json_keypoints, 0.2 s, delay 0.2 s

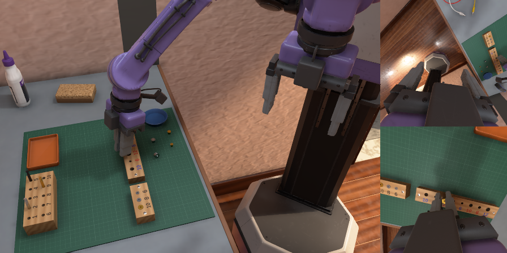R 545 -427 49, 18 -6 -98, -35 -94 0, 13. L 547 -44 318, 0 0 -100, 0 -100 0, 94. Camera 1012 8 675, -66 -35 -67, -48 88 1
{"right": {"points": [523.9, -419.7, 166.8, 550.8, -412.1, 49.0, 539.3, -442.8, 48.9]}, "left": {"points": [546.8, -44.1, 437.8, 546.9, -101.1, 317.7, 546.7, 12.9, 317.8]}}

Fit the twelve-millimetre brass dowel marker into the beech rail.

{"right": {"points": [521.8, -416.8, 162.1, 548.2, -411.5, 44.3, 538.0, -438.0, 44.2]}, "left": {"points": [547.0, -44.2, 437.8, 547.1, -101.2, 317.8, 546.9, 12.8, 317.8]}}
